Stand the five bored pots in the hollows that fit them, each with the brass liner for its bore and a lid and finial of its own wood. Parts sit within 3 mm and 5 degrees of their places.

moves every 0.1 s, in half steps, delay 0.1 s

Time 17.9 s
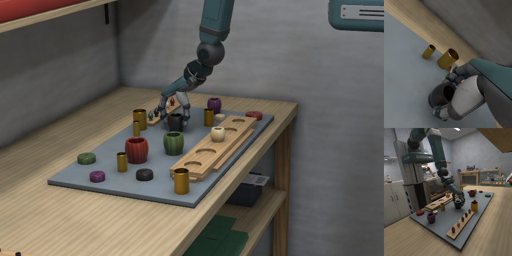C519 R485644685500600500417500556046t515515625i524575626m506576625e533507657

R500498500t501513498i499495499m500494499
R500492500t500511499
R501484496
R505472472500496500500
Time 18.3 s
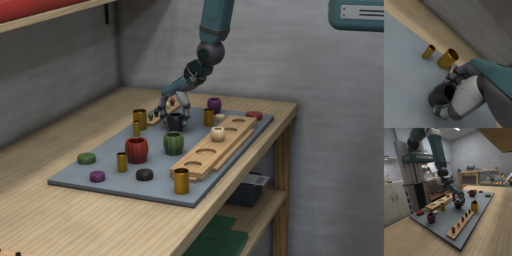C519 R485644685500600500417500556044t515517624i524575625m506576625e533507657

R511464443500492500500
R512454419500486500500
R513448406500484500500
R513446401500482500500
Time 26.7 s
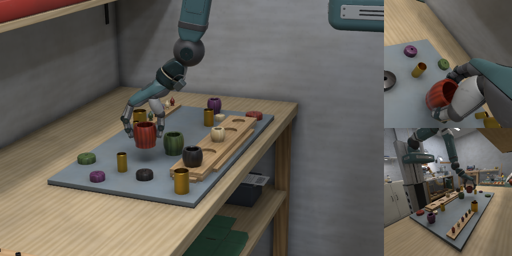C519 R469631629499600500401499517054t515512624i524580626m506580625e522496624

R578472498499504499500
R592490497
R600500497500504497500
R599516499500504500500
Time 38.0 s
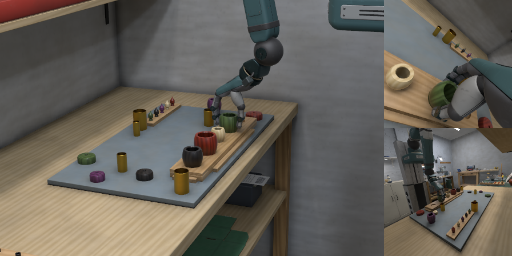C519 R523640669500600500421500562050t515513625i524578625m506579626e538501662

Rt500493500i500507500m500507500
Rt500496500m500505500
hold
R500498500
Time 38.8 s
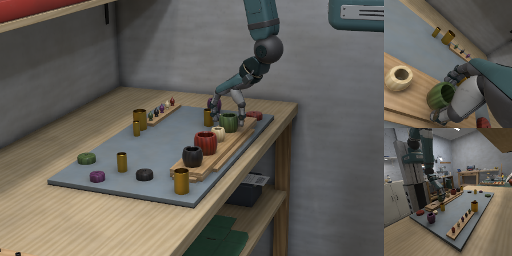C519 R523637669500600500421500562064t515507625i524586625m506586626e538496661

R496458530500506500500t500505500i500498500m500498500
R491466558500512500500t500503500i500497500m500497500
R487476585500516500500t500504500i500498500
R487486602499516499500t500499500m500499500
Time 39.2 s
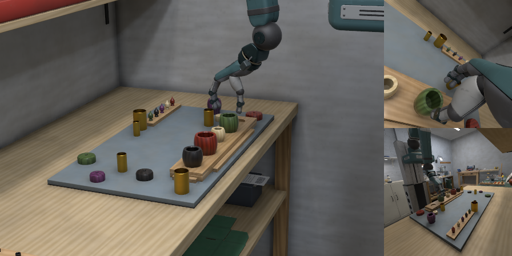C519 R522630674500600500424499565059t515510625i524585625m506584626e542490663

R487498610500518500500t500504500i500498500m500498500
R487508613500516500500t500499500i500499500m500499500
R489514612500514500500
R487516610500514500500t500499500
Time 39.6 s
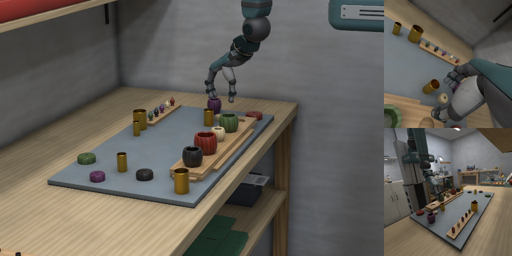C519 R518630698500600500433500574056t515512625i524583625m506582626e550490671

R487520608501512501500
R489522603501512501500
R491520584
R495514559500506500500
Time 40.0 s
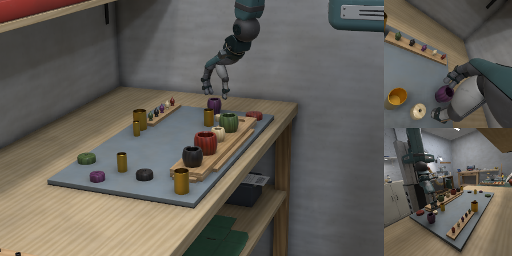C519 R516634719500600499440500580057t515511625i524583625m506582626e554499677

R499508533
R500504517
hold
hold
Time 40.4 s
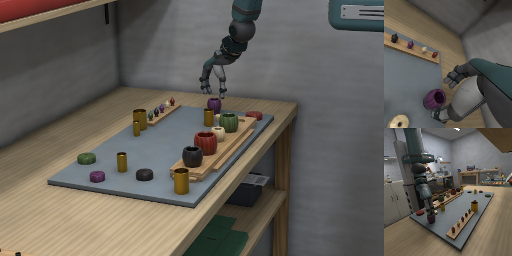C519 R515635726500600499441501581057t515511625i524583625m506582626e554501678

R500500500
hold
R500502500
R500516500
R500530500m500499500
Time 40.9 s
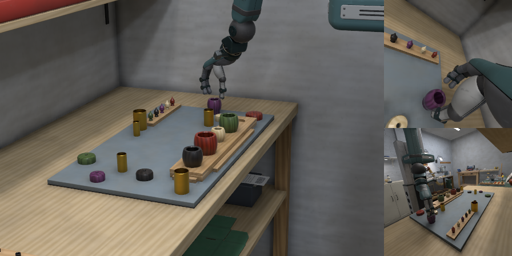C519 R515636726500600500441500581057t515511625i524583625m506582626e554501678

R500534497t500504500i500498500m500497499
R499530499t500502500m500498500
R500524500501500501500t500504500m500498500
R500518500t500504500i500495500m500496500
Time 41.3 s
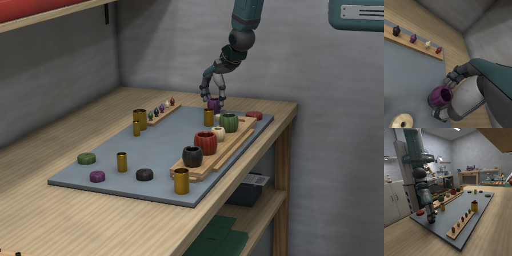C519 R515642726500600500441500581053t515513625i524581625m506580625e554507679

R500510500t500504500i500495500m500495500
R500506500t500504500i500495500m500495500
Rt500504500i500495500m500495500
Rt500504500i500495500m500495500
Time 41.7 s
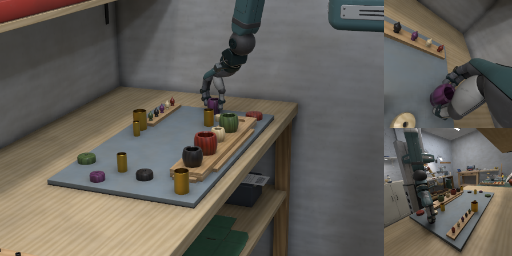C519 R515645726500600500441500581042t516518625i524575625m506574625e554510679

Rt500499500i500495500m501500500
Rt500502500i500499500m500499500
Rt500507499i499498500m500497499
Rt500512498i499497499m500495498
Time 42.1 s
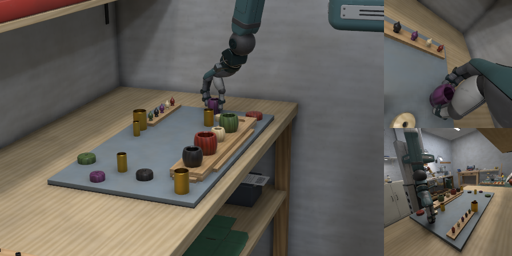C519 R515645726500600500441500581040t515518625i524573626m506573626e554510679

R500498500t501512498i499495499m500495498
R500492500t501512498i500494499m500494499
R501482496
R510472479
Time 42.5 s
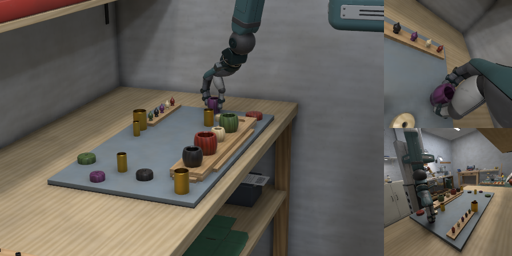C519 R515643726500600500441500581038t515519624i524573626m506573626e554508679

R518462459500498500500i499494499
R526460439500496500500
R533464423499496499500
R538476415499494499500
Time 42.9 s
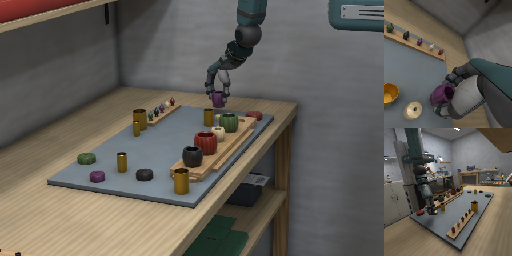C519 R519636716500600501440499580038t515519624i524573626m506573626e554500677

R540486410500494500500
R538496409500494500500
R537498413499494499500
R529500430
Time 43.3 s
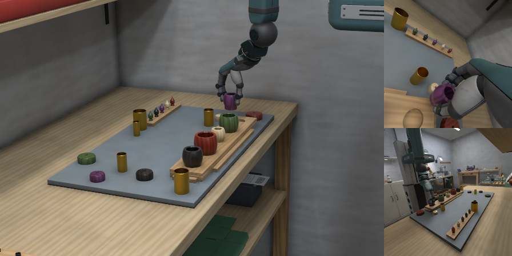C519 R528633696500600501436499577038t515519624i524573626m506573626e552493674

R521500453500496500500
R511502474500498500500
R505502486
hold
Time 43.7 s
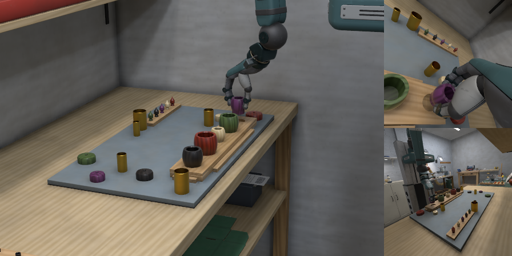C519 R531634690500600501435499576038t515519624i524573626m506573626e551493673

hold
hold
R499512499
R500522497
R500524497
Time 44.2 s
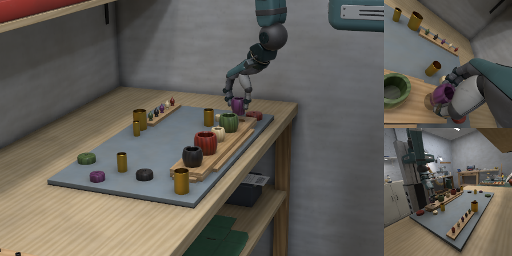C519 R531635689500600500435500576038t515519624i524573626m506573626e550495673

R500518500500500500500
R500518500
R500516500
R500510500
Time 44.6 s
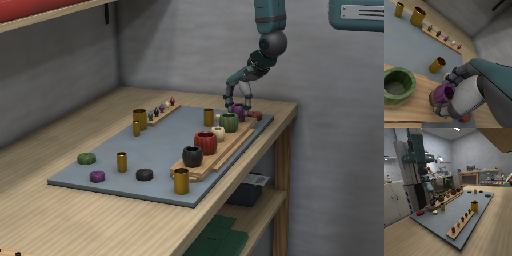C519 R531639689500600500435500576038t515519624i524573626m506573626e549498673

R500504500
hold
hold
R500502500t501509499i499496499m500495499
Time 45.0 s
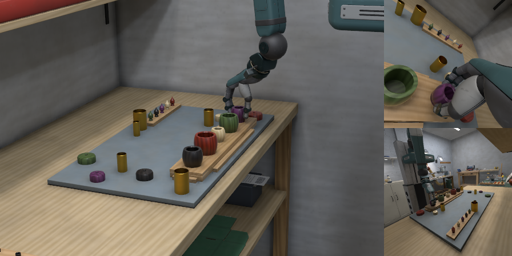C519 R531640689500600500435500576038t515519624i524573626m506573626e549500674

R500506500t500503500i500499500m500498500
Rt500499500i500501500m500501500
Rt500497500i500503500m500503500
Rt500495500i500505500m500505500
